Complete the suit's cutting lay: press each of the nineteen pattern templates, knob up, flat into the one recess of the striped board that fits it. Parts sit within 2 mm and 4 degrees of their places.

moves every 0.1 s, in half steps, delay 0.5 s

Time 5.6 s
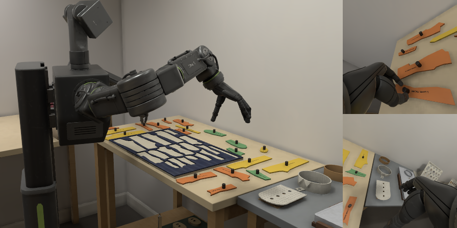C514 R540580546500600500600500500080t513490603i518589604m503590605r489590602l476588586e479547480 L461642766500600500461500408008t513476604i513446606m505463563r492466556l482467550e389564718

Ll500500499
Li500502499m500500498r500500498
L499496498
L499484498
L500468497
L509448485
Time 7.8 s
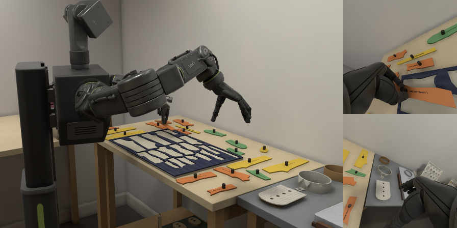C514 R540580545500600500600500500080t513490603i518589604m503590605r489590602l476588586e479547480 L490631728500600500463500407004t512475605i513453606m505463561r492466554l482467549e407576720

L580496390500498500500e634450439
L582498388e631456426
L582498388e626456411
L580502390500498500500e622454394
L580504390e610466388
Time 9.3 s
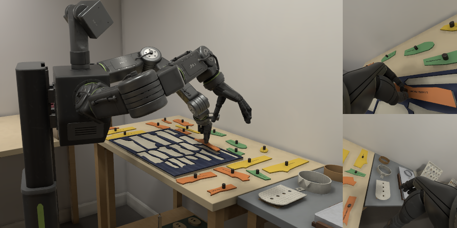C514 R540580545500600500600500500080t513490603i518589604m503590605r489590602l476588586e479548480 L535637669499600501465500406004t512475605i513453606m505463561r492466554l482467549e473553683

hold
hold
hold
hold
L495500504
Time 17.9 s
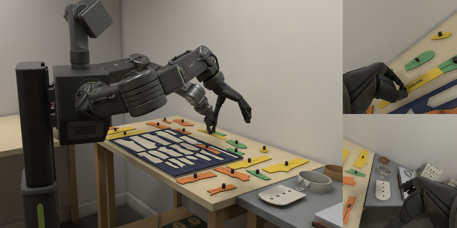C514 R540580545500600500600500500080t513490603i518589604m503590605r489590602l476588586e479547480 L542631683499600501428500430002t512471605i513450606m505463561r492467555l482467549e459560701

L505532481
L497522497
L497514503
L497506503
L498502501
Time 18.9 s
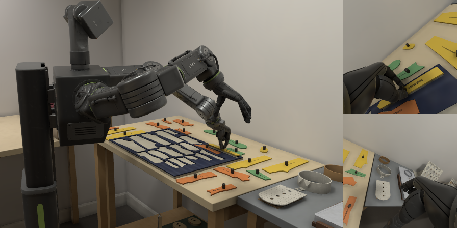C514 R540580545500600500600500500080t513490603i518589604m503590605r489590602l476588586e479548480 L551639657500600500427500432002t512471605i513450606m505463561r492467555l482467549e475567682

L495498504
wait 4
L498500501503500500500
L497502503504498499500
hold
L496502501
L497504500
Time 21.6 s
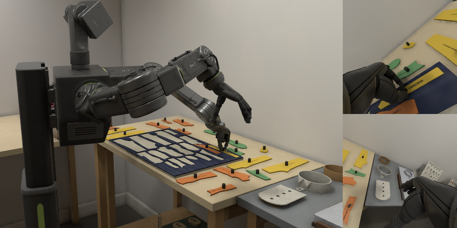C514 R540580545500600500600500500080t513490603i518589604m503590605r489590602l476588586e479548480 L551641658501600502428502431005t512473605i513448606m505463561r492467555l482467549e476568681

L572496404497544500500
L566504414499542498500
L557508427499536498500
L537516451499524498500e510546437
L518520472497514497500e505538462
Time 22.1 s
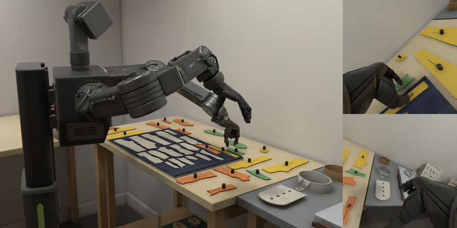C514 R540580545500600500600500500080t513490603i518589604m503590605r489590602l476588586e479548480 L560633647499600501417500445016t513481604i513441605m505463562r492467555l482467550e479565675

L505516491e502526483
L500506500500502497500e501514492
hold
L497500500
hold
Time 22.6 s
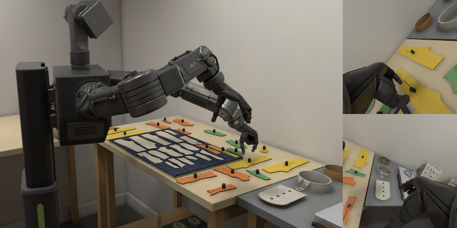C514 R540580545500600500600500500080t513490603i518589604m503590605r489590602l476588586e479547480 L572635631499600501405499468016t513481604i513440605m505463562r492467555l482467550e484572657

L497502500t500497500i500502500
L497514500t500495500i500504500
L497528500499500498500t500495500e498532488
L497536500t500496500i500504500e497538487
L496532501t500496500i500504500e497534487
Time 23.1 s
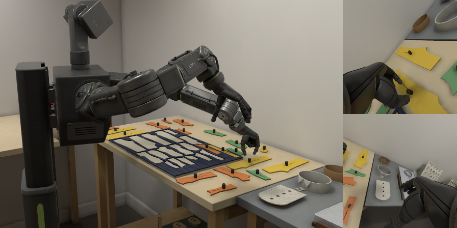C514 R540580545500600500600500500080t513490603i518589604m503590605r489590602l476588586e479547480 L574637630500600501404500470016t513481604i513440605m505463562r492467555l482467550e484575656

L496520501t500496500i500504500e498522488
Lt500496500i500504500
Lt500496500i500505500
Lt499496500i500505500
Li501505500
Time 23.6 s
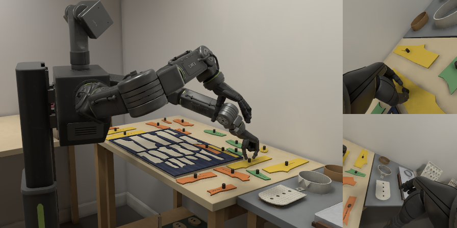C514 R540580545500600500600500500080t513490603i518589604m503590605r489590602l476588586e479547480 L574642629500600500404500470009t513476604i513445605m505463562r492467555l482467550e484579654

Lt500499499i500502499
Lm500500499r500500499l501500499
L496498501
L496484501t500498499r500499498
L495466504500502500500i500501500m500500499e499494514
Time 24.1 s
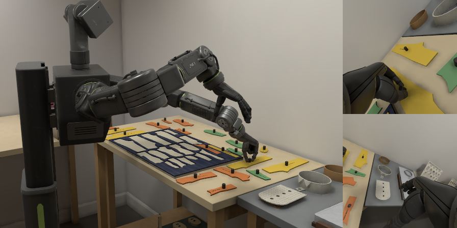C514 R540580545500600500600500500080t513490603i518589604m503590605r489590602l476588586e479547480 L574644629500600500404500470002t513471605i513450606m505463562r492467555l482467550e484582654

L483446517500508500500
L467436535500518500500
L440442563500532500500
L416456587500546500500
L401474603498554501500
L395486608498558501500e402488648
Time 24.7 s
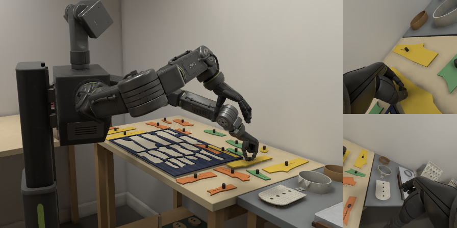C514 R541580545500600500600500500080t513490603i518589604m503590605r489590602l476588586e479547480 L574643629500600500404500470003t513472604i513450605m505463561r492466554l482467549e484581655

L393494609498558501500e394490629
L393496609500558503500e392492611
L393498609500558503500e389496595
L395500608500558503500e389500579
L396498609498558501500e395502564
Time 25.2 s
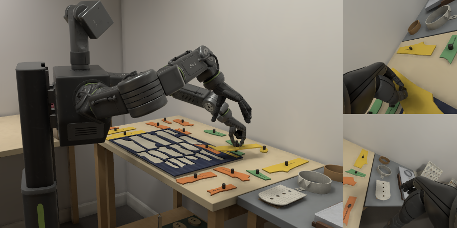C514 R540580545500600501600500500080t513490603i518589604m503590605r489590602l476588586e479548480 L561631643501600501400501496002t513472604i513450606m505463561r492466554l482467549e474576683

L396498609498560501500
L396498609498560501500
L397498608498560501500
L396498607500558503500
L396500607500558503500
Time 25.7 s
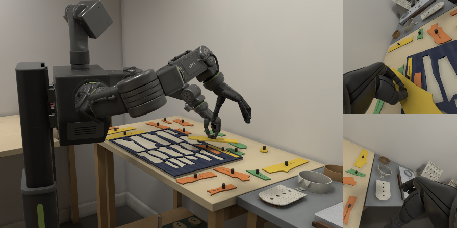C514 R540580545500600501600500500080t513490603i518589604m503590605r489590602l476588586e478547479 L538631667501600501408500539002t513472604i513450606m505463561r492466554l482467549e450574708

L395502608500558503500e451492512
L398508605498558501500e465494508
L413518590498550501500e477500504
L432530569498538501500e490506500
L459536542500522503500
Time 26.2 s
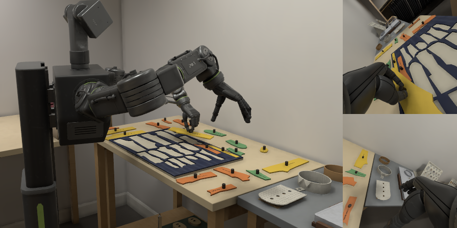C514 R540580545500600500600500500080t513490603i518589604m503590605r489590602l476588586e479547480 L515630691501600501434500575002t513472604i513450606m505463561r492466554l482467549e428576717

L480534519
L494526505501504502500
L497516500i500502499
hold
hold
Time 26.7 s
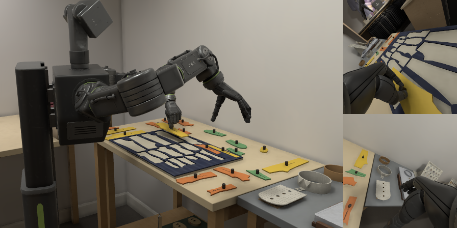C514 R540580545500600500600500500080t513490603i518589604m503590605r489590602l476588586e479547480 L497633711501600500466500594002t513472604i513450606m505463561r492466554l482467549e420576719

hold
hold
hold
L499498496
hold
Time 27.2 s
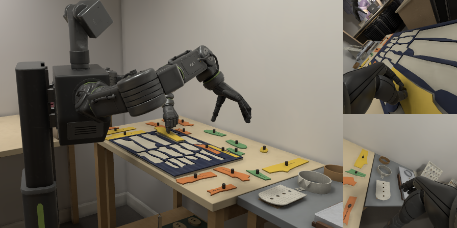C514 R540580545500600500600500500080t513490603i518589604m503590605r489590602l476588586e479547480 L493639715500600500473500596002t513472604i513450605m505463561r492466554l482467549e420577719

L499498496
hold
hold
hold
L496500498499496496500
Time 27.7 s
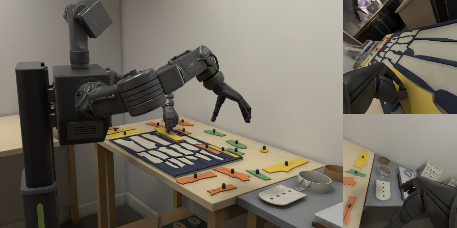C514 R540580545500600500600500500080t513490603i518589604m503590605r489590602l476588586e479547480 L493639715500600500473500596002t513472604i513450605m505463561r492466554l482467549e420577719

L496500498498494491500
L496502498496494493500
hold
L499502498
L499502498
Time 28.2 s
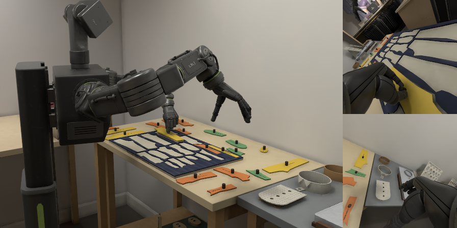C514 R540580545500600500600500500080t513490603i518589604m503590605r489590602l476588586e479547480 L493639714500600500473500596002t513472604i513450605m505463561r492466554l482467549e420577719

L499504498
L499506498
L499508498
L499510498
hold
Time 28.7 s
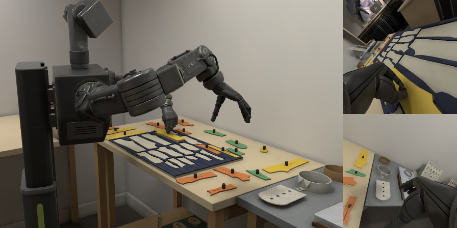C514 R540580545500600500600500500080t513490603i518589604m503590605r489590602l476588586e479547480 L493640714504600499470503595002t513472604i513450605m505463561r492466554l482467549e418577719

hold
hold
L497498500t500499500i500501500
Lt501500500i500499500
L497496500t500501500
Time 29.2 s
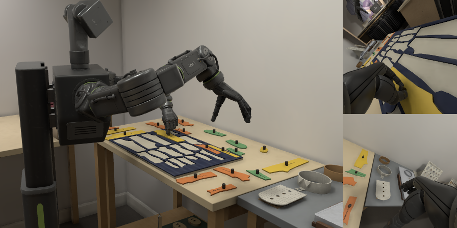C514 R540580545500600500600500500080t513490603i518589604m503590605r489590602l476588586e479547480 L493642714504600498470503595002t513472604i513450605m505463561r492466554l482467549e419578719

L499494498t500502500i500498500
L499484498t500503500i500498500
L497472503500498500500t500504500i500496500
L492460522500486500500t500506500i499493500m500500501r500500501l500500501
L485456548500472500500t500505500
L478464583498452501500t500504500
L471478612500436503500i500498500m500500501r500500501
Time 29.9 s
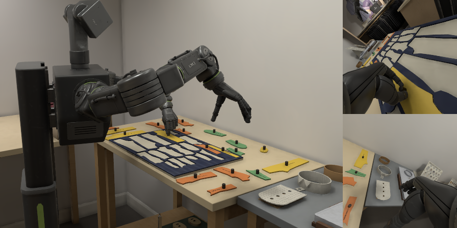C514 R540580545500600500600500500080t513490603i518589604m503590605r489590602l476588586e479547480 L493641714504600499470503595004t513473604i513448605m505463561r492466554l482467549e419578719

L467490629498426504500
L464496636500424503500
L464498636500422503500
L465500633501424504500
L469502622503430503500e507496502
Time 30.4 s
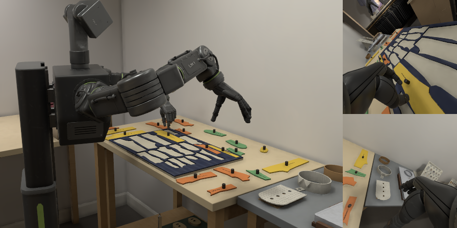C514 R540580545500600500600500500080t513490603i518589604m503590605r489590602l476588586e479547480 L490634724504600499451503587014t513480604i512441605m505463562r492466555l482467550e414575720

L473506603503440503500
L482514572504458502500
L488520541503476500500
L494516518503488500500
hold
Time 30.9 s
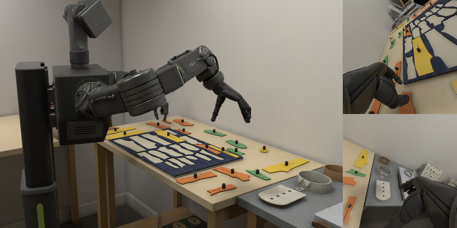C514 R540580545500600500600500500080t513490603i518589604m503590605r489590602l476588586e479547480 L483633754501600499411501546015t513480604i513441605m505463562r492466555l482467550e409575720

hold
hold
hold
L500514497t500496500i500505500
L500530497
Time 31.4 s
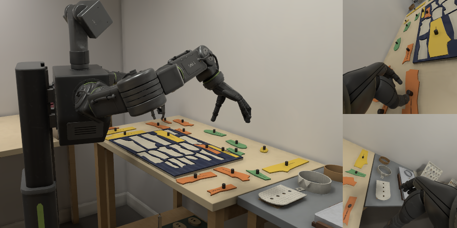C514 R540580546500600500600500500080t513490603i518589604m503590605r489590602l476588586e479547480 L480636767500600500402500522015t513480604i513441605m505463562r492466555l482467550e411576720

L500538497t500496500i500505500
L499534498t500496500i500505500
L499522498i500505500
Lt500497500i501505500
Lt500497500i501506500
Lt500497500i501505500
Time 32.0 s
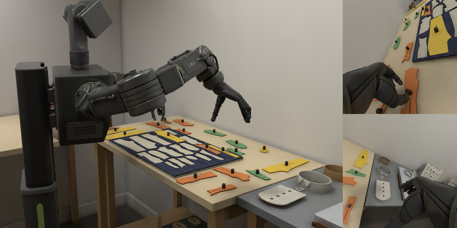C514 R540580545500600500600500500080t513490603i518589604m503590605r489590602l476588586e479547480 L480639767500600500402500522011t513478604i513444605m505463562r492466555l482467550e412577720

Lt500501500i500502499
Lt500499500i500502499m500500499
Lr500500499l500500499
L497496497t500497499
L497482497m500501499
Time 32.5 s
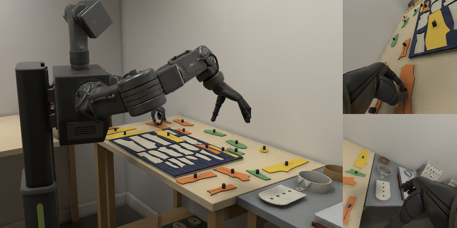C514 R540580545500600500600500500080t513490603i518589604m503590605r489590602l476588586e479547480 L480644767500600500402500522004t513473604i513451606m505463562r492466555l482467550e414579719

L501466494i500502499r500500499
L505446478500502500500t500498500
L510436453
L519442417500504500500
L528458383500506500500
L534474363500508500500
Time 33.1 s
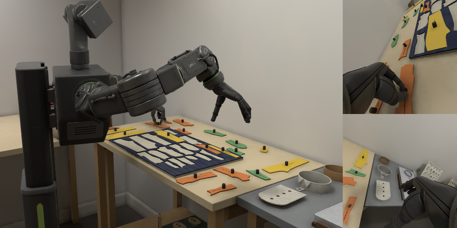C514 R540580546500600500600500500080t513490603i518589604m503590605r489590602l476588586e479547480 L480642767500600500402500522003t513473604i513452606m505463561r492466554l482467549e413578720

L537486353499508498500
L538494352499508498500
L538498352497508500500
L538500352497508500500
L537500350497508500500
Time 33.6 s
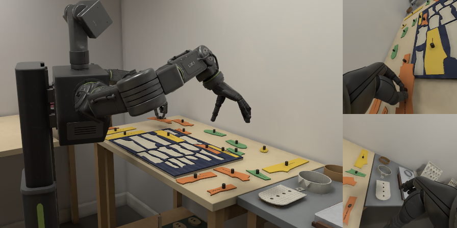C514 R540580545500600500600500500080t513490603i518589604m503590605r489590602l476588586e479547480 L484631752500600501403499524003t513474605i513452605m505464561r492466554l482467549e403572720

L538498352e535504505
L538498352499506498500e549504503
L537498353499508498500
L537500353497508500500
L535502354497508500500
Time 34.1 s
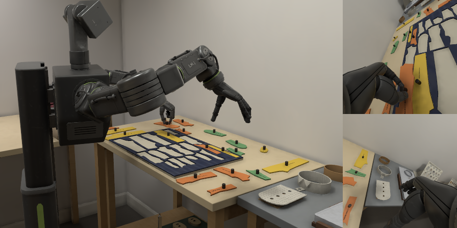C514 R540580545500600500600500500080t513490603i518589604m503590605r489590602l476588586e479547480 L493631719500600501404499530003t513474605i513452605m505464561r492466554l482467549e399571720

L536508359499506498500
L530520379500506500500
L523530406e571524485
L512536443e548514489
L504532476499502498500e525510492
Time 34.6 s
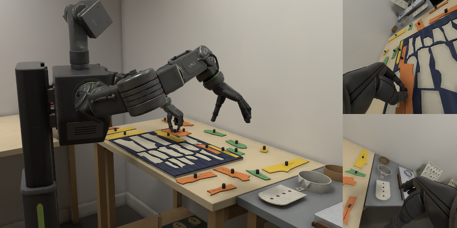C514 R540580545500600500600500500080t513490603i518589604m503590605r489590602l476588586e479547480 L502631687500600501406500535003t513474605i513452605m505464561r492466554l482467549e410573720

L499524496e507510496
L497514500
hold
hold
hold
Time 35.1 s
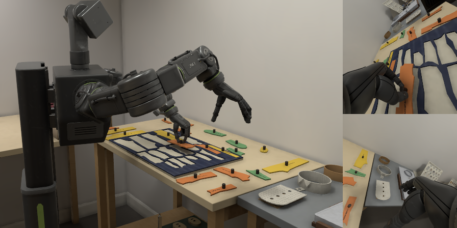C514 R541580545500600500600500500080t513490603i518589604m503590605r489590602l476588586e479547480 L508636665499600501407499538003t513474605i513452605m505464561r492466554l482467549e426578718

L499502498507500502500
L499504498514502504500
L500504497514502504500
L499504498
L499506498
L497508500
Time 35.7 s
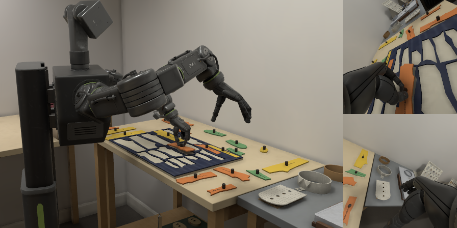C514 R540580545500600500600500500080t513490603i518589604m503590605r489590602l476588586e479547480 L508639665500600500408500538003t513474605i513452605m505464561r492466554l482467549e427579717

L498508501
L498510501
hold
hold
hold
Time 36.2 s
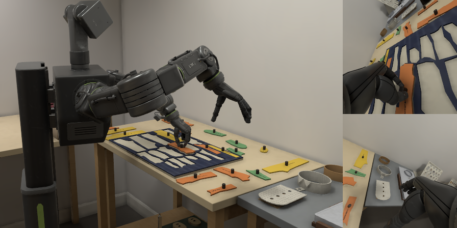C514 R540580545500600500600500500080t513490603i518589604m503590605r489590602l476588586e479547480 L508640664498600507408495539003t513474605i513452605m505464561r492466554l482467549e430579716

Lt500499500i500501500
L497500500t500499500i500500501
Lt500501500i500499500
L497498500t500502500i500498500
L497486500t500503500i500497500
L494472502500498500500t500503500i499496500
L477458519500492500500t500506500i499491500m500500501r500500501
L455454540499484498500t500504500l500500501
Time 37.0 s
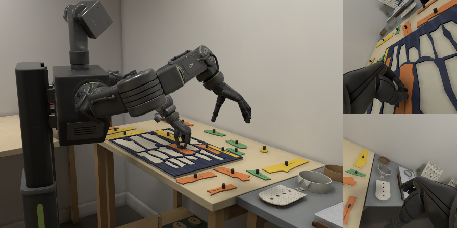C514 R540580545500600500600500500080t513490603i518589604m503590605r489590602l476588586e479547480 L508642665498600507408495539003t512474605i513452605m505464561r492466554l482467549e430580716

L428464567499474498500m500500501
L406478588497466497500i500497500r500500501
L394490601497462497500m500500501
L391496603497460497500
L389500605499460498500
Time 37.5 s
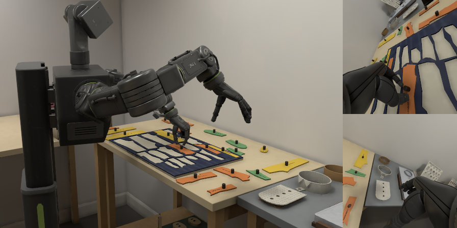C514 R541580545500600500600500500080t513490603i518589604m503590605r489590602l476588586e479547480 L506637666498600507407495536012t512479605i513446605m505464561r492466554l482467549e428578717

L389500605499460498500
L389500605499460498500e365460459
L388500603499460498500
L390500602497460500500
L390500602497460500500
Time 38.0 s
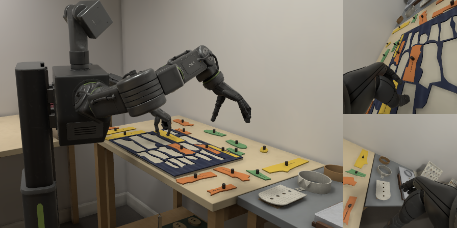C514 R540580545500600500600500500080t513490603i518589604m503590605r489590602l476588586e479547480 L488633684499600505401498514016t512481605i513441605m505464562r492466555l482467550e400572720

L391500603497458500500e417466441
L391500603500458500500e429472442
L390500602500460500500e444472448
L391498601499460498500e456470453
L400502593499464498500e468474464
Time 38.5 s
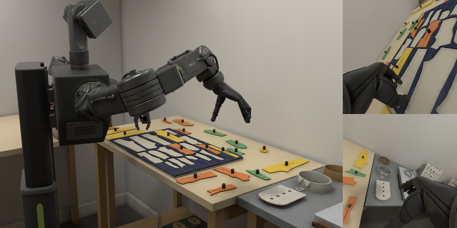C514 R540580545500600500600500500080t513490603i518589604m503590605r489590602l476588586e479547480 L461633710500600502402500480016t512481605i513441605m505464562r492466555l482467550e371563710

L414506579500468500500e480482475
L439514555500478500500e491494489
L464520532500488500500e500504500
hold
L495508504501498502500
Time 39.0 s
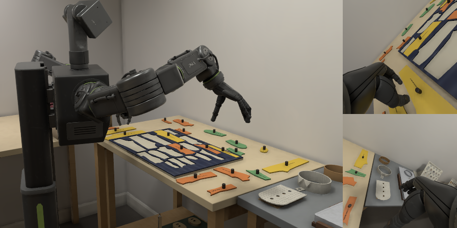C514 R540580545500600500600500500080t513490603i518589604m503590605r489590602l476588586e479547480 L437633732500600500413501450016t512481605i513441605m505464562r492466555l482467550e356556698

hold
L499500498
L499498498
L499500498t501495500i500503500
L500514500t500493500i500505500
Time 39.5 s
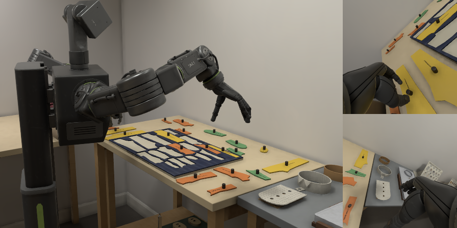C514 R540580545500600500600500500080t513490603i518589604m503590605r489590602l476588586e479547480 L427636742501600500420501440016t512481605i513441605m505464562r492466555l482467550e353554695

L500528500i500505500
L500536500t500494500i500505500
L499532498t500494500i500505500
L499520498t500494500i500505500
Lt500494499i501505500
Lt500497499i500503499
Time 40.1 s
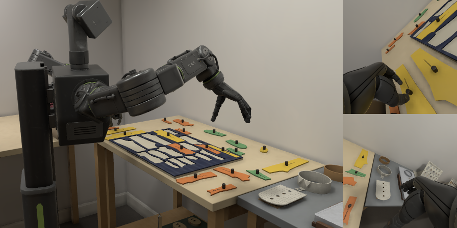C514 R540580545500600500600500500080t513490603i518589604m503590605r489590602l476588586e479547480 L427637742500600500420500440011t513477605i513443605m505464562r492466555l482467550e354555696

Lm500500499r500500499
Ll500500499
Lm500500498
Lr500500499
hold
